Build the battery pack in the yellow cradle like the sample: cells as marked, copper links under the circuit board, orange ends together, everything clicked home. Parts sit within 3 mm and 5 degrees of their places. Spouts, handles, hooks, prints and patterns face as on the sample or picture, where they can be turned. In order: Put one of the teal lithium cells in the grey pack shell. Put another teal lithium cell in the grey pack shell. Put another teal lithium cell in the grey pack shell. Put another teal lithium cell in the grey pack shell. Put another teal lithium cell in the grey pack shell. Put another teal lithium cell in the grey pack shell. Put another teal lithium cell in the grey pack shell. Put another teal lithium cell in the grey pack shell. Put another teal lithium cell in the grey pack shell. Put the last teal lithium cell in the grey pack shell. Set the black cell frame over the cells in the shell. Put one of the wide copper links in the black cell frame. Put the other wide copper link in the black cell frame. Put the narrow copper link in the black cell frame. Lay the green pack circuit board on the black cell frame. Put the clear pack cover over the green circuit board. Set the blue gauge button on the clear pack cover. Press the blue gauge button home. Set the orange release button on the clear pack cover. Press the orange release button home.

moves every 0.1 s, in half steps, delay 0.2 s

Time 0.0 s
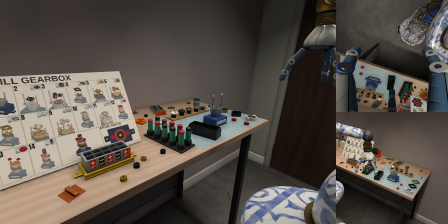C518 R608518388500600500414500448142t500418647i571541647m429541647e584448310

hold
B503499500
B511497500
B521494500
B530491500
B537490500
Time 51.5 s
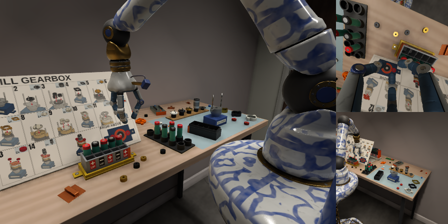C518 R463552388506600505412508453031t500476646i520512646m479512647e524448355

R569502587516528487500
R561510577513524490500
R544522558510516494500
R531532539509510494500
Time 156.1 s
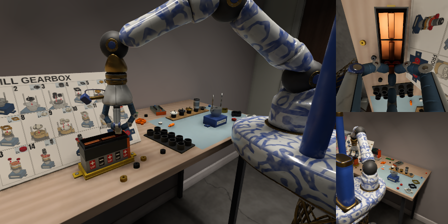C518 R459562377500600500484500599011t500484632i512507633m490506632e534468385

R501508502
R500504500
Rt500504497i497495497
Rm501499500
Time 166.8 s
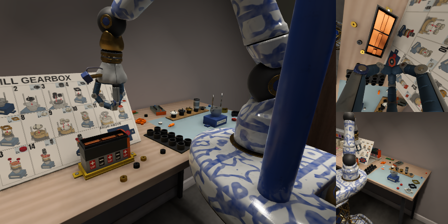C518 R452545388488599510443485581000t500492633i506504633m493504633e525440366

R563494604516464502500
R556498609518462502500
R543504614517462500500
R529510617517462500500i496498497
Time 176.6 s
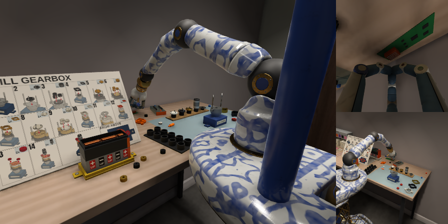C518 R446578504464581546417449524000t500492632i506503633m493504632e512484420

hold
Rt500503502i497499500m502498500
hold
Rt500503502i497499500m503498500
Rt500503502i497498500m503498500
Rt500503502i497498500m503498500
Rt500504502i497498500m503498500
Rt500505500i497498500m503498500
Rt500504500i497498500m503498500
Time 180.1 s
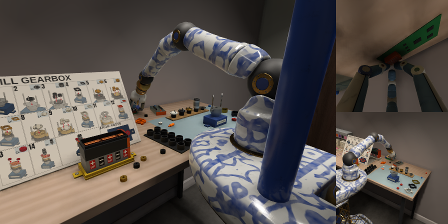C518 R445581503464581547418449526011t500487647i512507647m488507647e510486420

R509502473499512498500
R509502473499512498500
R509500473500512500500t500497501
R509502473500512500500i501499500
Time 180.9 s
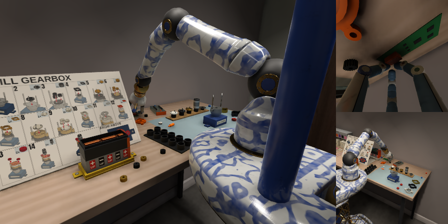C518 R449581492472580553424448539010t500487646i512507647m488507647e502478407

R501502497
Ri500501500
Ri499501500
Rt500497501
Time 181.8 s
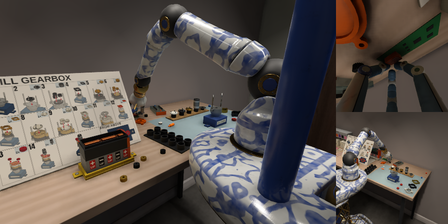C518 R451581489475581553426449543010t500487646i511507647m488507647e500477404

R506490500
R501480504t500499501
R501472502t500502500
R500476500
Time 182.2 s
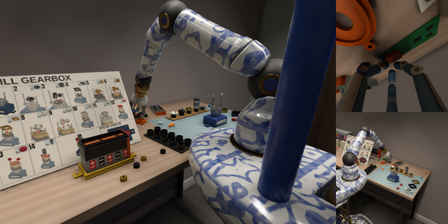C518 R453580487476581554427449545013t500483647i511506647m488507647e500475401

R500486500t500502499
hold
hold
R500498500
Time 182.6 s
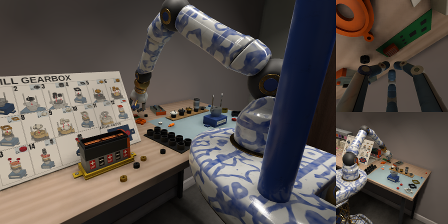C518 R453575488476581554427449545011t500486647i511506647m488507647e501473400

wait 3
R500496500499498496500t500495495i513507486m488507486
R501492502499492492500t500486486i513508486m487507486
R500488500497482486500m488507489
R499486498494474479500t500491492
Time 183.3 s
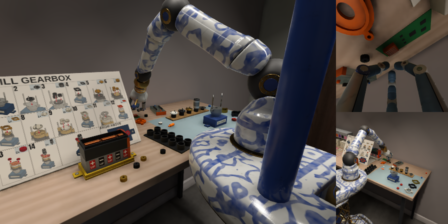C518 R453575488477581553425450544018t500484644i515508640m485509640e501472400

R497490497489464472500t500498497
R493494494488454468500t500499499
R493496494485448467500t500499500e516518535
R494498491484446470500t500499500
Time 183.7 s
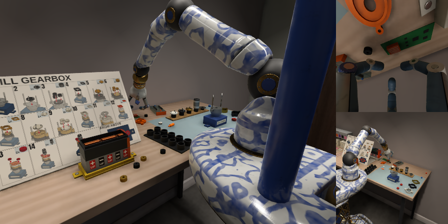C518 R452573487481588543410467527039t500473633i524514633m476514633e504472404

R494502491483446472500
R495504493483444474500
R496506495482446477500
R496508495482450481500
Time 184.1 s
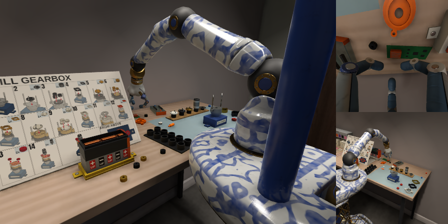C518 R451573484488596525401490490040t500472633i524514633m475514633e508477412

R499510498483456485500
R500510500487466490500
R500512500491480495500
R499512498495490498500
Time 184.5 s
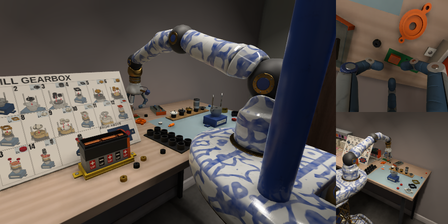C518 R450575483494599509410499456040t500472633i524514633m475514633e508489419

hold
R500502500
hold
hold
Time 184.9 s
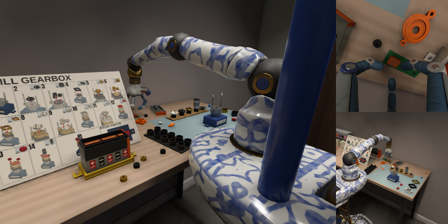C518 R450577483496600505413499450040t500472633i524514633m475514633e507495421

R497504499
R497512497500498500500
R496526495
R497536497
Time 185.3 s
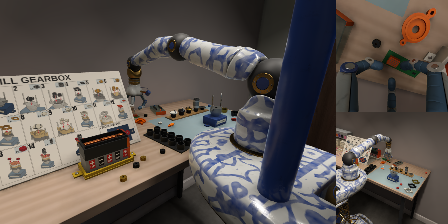C518 R450578483495600505413499450040t500472633i524514633m475514633e507495421

R497534499
R500528500
R500520500
R500512500
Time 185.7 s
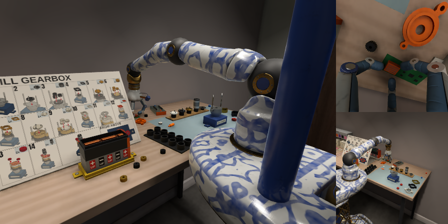C518 R449585482496600505414499449040t500472633i524514633m475514633e506499422

R500506500
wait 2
Rt500506500i496498501m505497499
Rt500511500i492495501m510494499
Rt500511500i491495501m510494500
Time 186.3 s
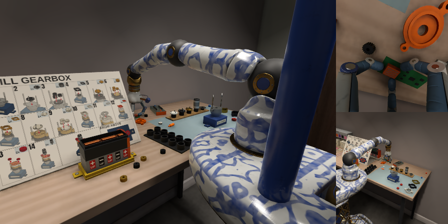C518 R449587482495600505414499449040t500472632i524514631m475514633e506501422

Rt500499499i501500500m501500499
Rt500499498i499499498m502499497
Rt500501497i497497496m504498495
Ri497498498
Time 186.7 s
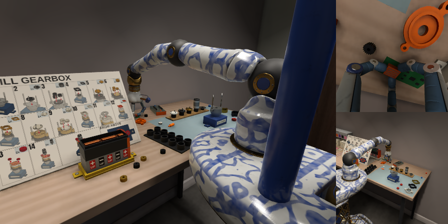C518 R449587482495600505414499449027t500479633i519511632m481511634e506500422

Rt500504499i495497499m506497498
hold
hold
hold
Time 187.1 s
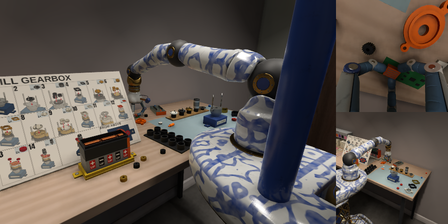C518 R449587482496600505414499449027t500478631i519511630m481510631e506501422

R500492500m506498497
R500480500
R502464499i494498497
R508452499
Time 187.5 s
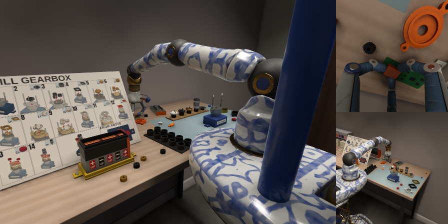C518 R449586482496600505414499449026t500479632i519510632m482510632e506500422

R529450497
R554452496500498500500
R582456491
R601460484499496498500
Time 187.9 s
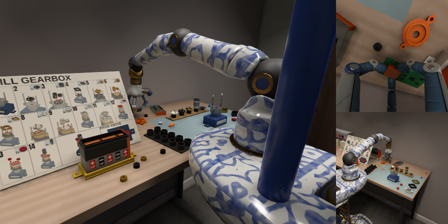C518 R453576482495600506414499449026t500480631i519510632m482510632e508491421

R612464473
R613466464497496497500
R607470449497496497500
R597472436497496497500
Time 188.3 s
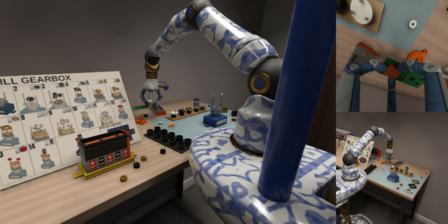C518 R476568477495600506415499447026t500480631i519510632m482510632e522469417

R575472419497496497500
R551474405497496497500
R524476392499496496500
R502476381497496497500
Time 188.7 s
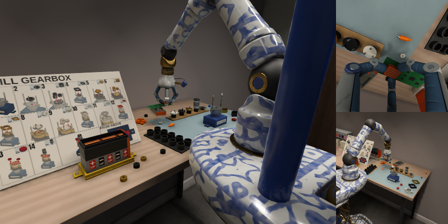C518 R494562462496600504416499445026t500480631i519510632m482510632e535452407

R485476379497494499500
R472478380497494499500
R460480382497496497500
R453482385497496497500t500501500i493498496m506498496
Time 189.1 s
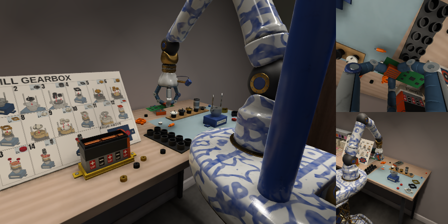C518 R494557436497600504418500442026t500480631i519510632m482510632e539441390

R446484386497496499500
R443484387497496499500
R438486391496496500500
R432488393496496500500
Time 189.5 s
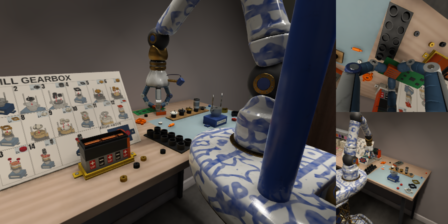C518 R484553411498600503420500440026t500479632i519510631m481510632e539437378

R429490397497496499500
R426496400498496501500
R430506416
R437518433498498501500
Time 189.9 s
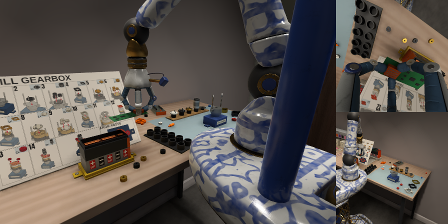C518 R469550388499600502422501438026t500479632i519510631m481510632e535437373

R452532454e449522496
R470540473498498501500
R487534488
R495524498i493499496
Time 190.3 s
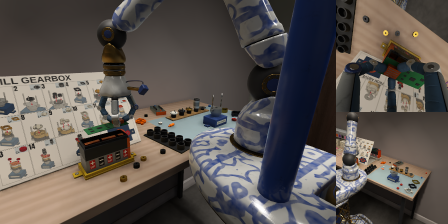C518 R457556376500600502423501437026t500479632i519510631m481510632e523442373

R500512500
hold
hold
hold
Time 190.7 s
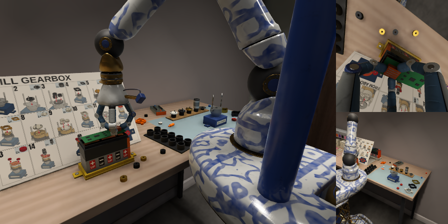C518 R456560375499600501423500436026t500479632i519510631m481510632e519444373

R501506502499500503500
R499512503498498507500
R498512501
R500510500i493498496
hold
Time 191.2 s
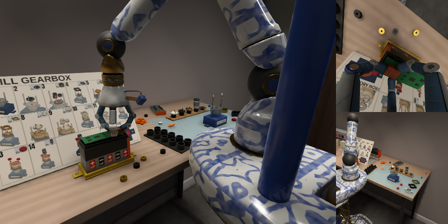C518 R456562375497600501423498436026t500479632i518511631m481510632e519444374

hold
hold
Rt500501500i496499498m504499499
Rt500500499i499500500m501500500
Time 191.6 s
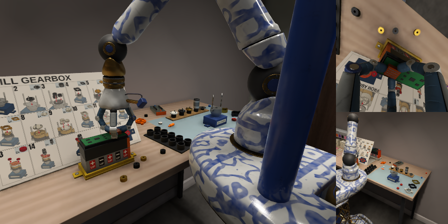C518 R456563375496600501424497436026t500479632i518510631m481510632e519444374

Rt500499500i501500500m499500500
Rt500498500i502501500m498501500
Rt500498501i502501500
Rt500498500
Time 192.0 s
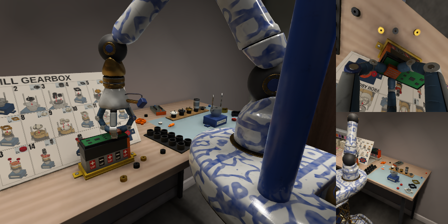C518 R456563375496600501424497436028t500479632i519511632m480510632e519444374

Rt500498500m499501500
Rm499501500
hold
Ri501501501
Rm500501500
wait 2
R500484500
R502468499
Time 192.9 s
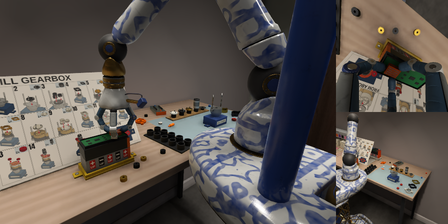C518 R456563375496600501424497436033t500476632i521512632m479512632e519444374

R502462499t500499501
R500464500
R500478500
hold
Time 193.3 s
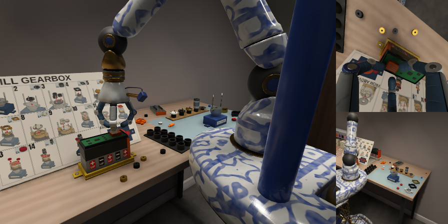C518 R456558375496600501424497436033t500475632i521512632m479512632e522443373

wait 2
Rt500498502i502501502m498501502
Rt500486510i513507510m487507510
Rt500466516i530518516m470518516
Rt500454511i540523512m460523512
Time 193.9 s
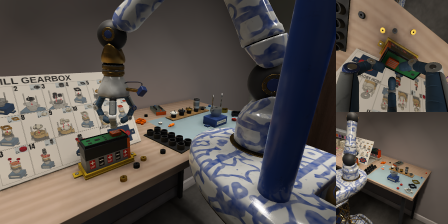C518 R456555375496600501424497436035t500474633i522512633m478513633e523442372

Rt500459503i536521504m464521504
Rt500475498i522513498m478513498
Rm490506498
hold
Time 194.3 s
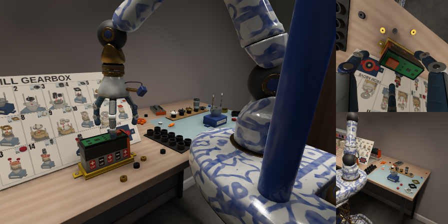C518 R456555375496600501424497436125t500429649i561535649m439535649e523442372

hold
R500488500t500508500i496497500m505497500
R501476502500502500500t500513500i490494500m510494500
R510462509500506500500i490494500m509494500
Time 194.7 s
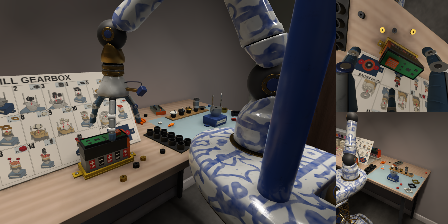C518 R456555375496600501424497436142t500418647i570541647m429541647e523442372

R520452522500512500500t500508499i491495499m509495499
R539450545499520498500t500506500i491495500m509495500
R557456568499526498500t500505500i490494500m509495500
R567466588499534498500t500505500i490494500m510494500
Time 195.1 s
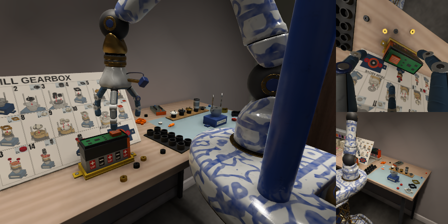C518 R458547377496600501421497439121t500431647i559534647m440534647e529439371

R569474599499542498500t500507500i496498500m508495500
R563486606497546499500t500508500i496498500m504498500
R559494610497548499500t500508500i497498500m503498500
R546504615499552498500t500498500i496498500m503498500
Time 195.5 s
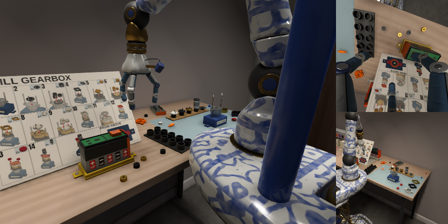C518 R471539395496600501408497461099t500439647i549528647m452528647e540435370

R531512621499554498500t500501500i491495499m510494499
R514520623499556498500t500501500i499500500m501500500
R504526623499556498500t500503500i499499500m501500500
R492530621499558498500t500503500i504502500m496503500
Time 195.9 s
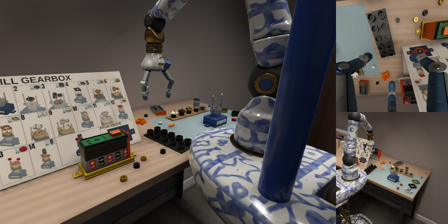C518 R482540420497600500400497499090t500442647i544525647m456525647e540436376

R486532622501558497500
R484532622502556499500t500502500
R486528624502556499500
R491522624502554499500m499500500
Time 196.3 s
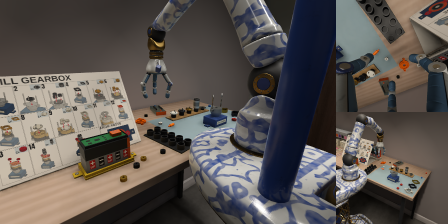C518 R482546447499600499409500541088t500446647i545526646m456526647e530445392

R495520624503550501500
R502524624503546501500
R507530620503544501500
R507544600503536501500
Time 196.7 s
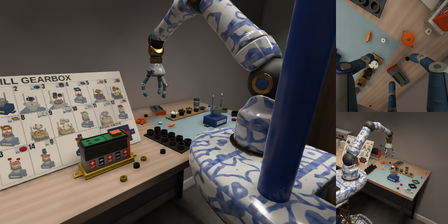C518 R481551474500600499433501574089t500447647i545526646m455526646e522460409

R509556576503528501500
R505560550502522499500
R500562528502516499500
R498548512503510501500
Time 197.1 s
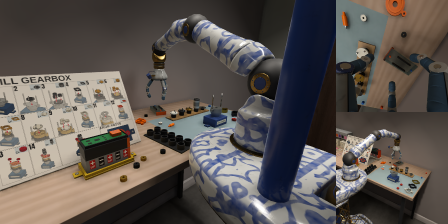C518 R483560495500600499456501590089t500447647i546526646m455526646e520482425

R499528503
R500512500
R498504501500500500500
hold
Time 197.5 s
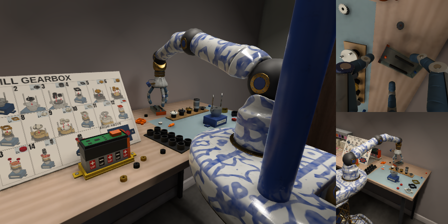C518 R484570499500600500463500593089t500447647i546526646m455526646e519490428

hold
R500506500
R498516501
R499528503
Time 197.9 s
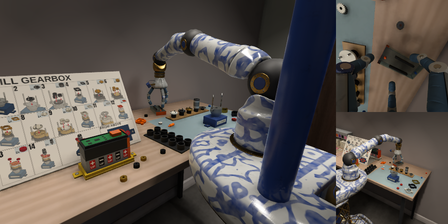C518 R483571499500600500463501593089t500447647i546526646m455526646e519491428

R499536503
R498536501
R498530501501498502500
R500522500
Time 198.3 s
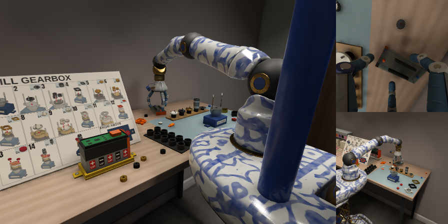C518 R483577500500600499463501593089t500447647i546526646m455526646e519494429

R502514499500500500500
hold
hold
hold
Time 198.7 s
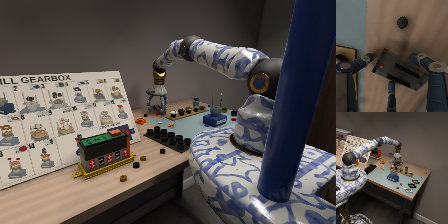C518 R483582500500600500463500593089t500447647i546526646m455526646e519496430

R500500500
Rt500503500i497498500m503498500
Rt500508500i492496500m507496500
Rt500512500i489494500m510494500
Rt500512500i489494500m510494500
Rt500512500i490494500m510494500
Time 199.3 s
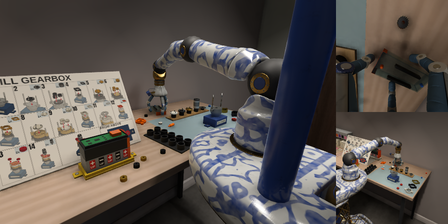C518 R483582500500600500463500593083t500450647i543525646m457525646e519497430

Rt500501499i497498500m504498500
Rt500515495i481489494m519489494
Rt500530488i463479482m537479482
Rt500541480i453473468m547473468
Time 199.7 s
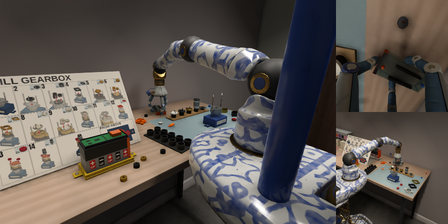C518 R483582500500600500463500593066t500459647i535521647m464521647e519497430

Rt500539481m547473469
Rt500538482i454474469
Rt500537483i454474470
hold
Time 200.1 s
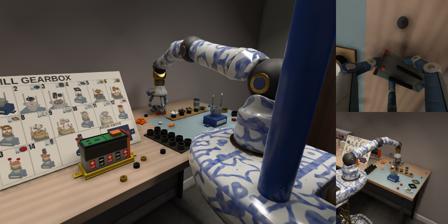C518 R483582500500600500463500593061t500463645i533519646m466520646e519497430

R500498500
R500488500
R500478500
R501462497500498500500
R501448491500496500500
R503438471500490500500
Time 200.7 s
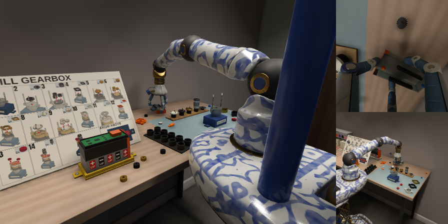C518 R483580500500600500463500593061t500463645i533520646m466520646e519496429

R505436448500482500500
R510436421500474500500
R512442401499466498500
R514448389499460498500e518394420
